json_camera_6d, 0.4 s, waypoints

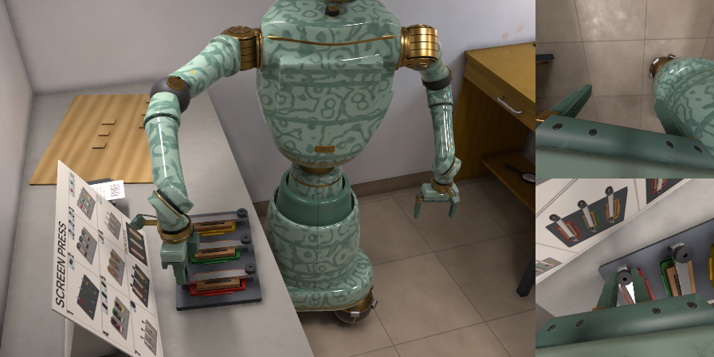R -189 210 1168, 1 79 62, 4 -62 79, 23. L 573 124 1821, 0 79 61, -100 1 -1, 110. Base. Camera 1744, 0 -79 -61
{"right": {"position": [-0.189, 0.210, 1.168], "rotation": [-0.999, -0.020, 0.039, 0.043, -0.616, 0.786], "gripper": 0.023}, "left": {"position": [0.573, 0.124, 1.821], "rotation": [0.019, 0.607, -0.794, -1.000, 0.013, -0.014], "gripper": 0.110}, "base": [0.000, 0.000, 0.000]}

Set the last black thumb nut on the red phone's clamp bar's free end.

{"right": {"position": [-0.190, 0.211, 1.168], "rotation": [-0.979, -0.122, 0.160, 0.202, -0.609, 0.767], "gripper": 0.038}, "left": {"position": [0.573, 0.124, 1.821], "rotation": [0.019, 0.608, -0.794, -1.000, 0.013, -0.014], "gripper": 0.110}, "base": [0.000, 0.000, 0.000]}
